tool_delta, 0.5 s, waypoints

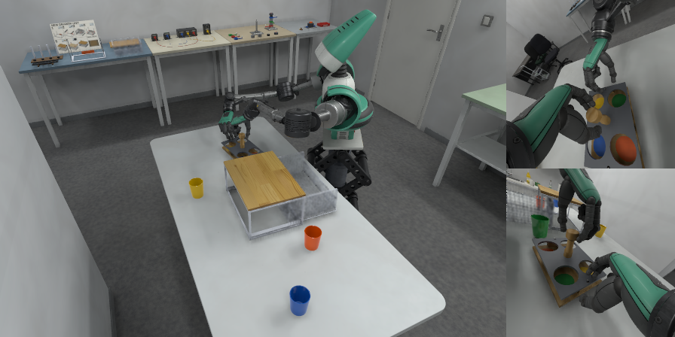R -125 882 1507, 23 90 -37, -35 -28 -90, 40, tips 15 19 124, 24 74 125, 6 75 125, -10 41 66, -22 39 59. L -71 817 1407, 1 100 1, 84 0 -55, 40, tips 15 -19 124, 24 -74 126, 7 -74 125, -10 -40 66, -21 -39 59. Base. Camera 930, -1 59 81, 100 2 0

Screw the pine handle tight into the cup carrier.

R498497505502501501499t500500500i500501501m499496500r500500500l501500500 L500500500501500380499t501501500i500500500m500501500r500500500l501500500 B500500500
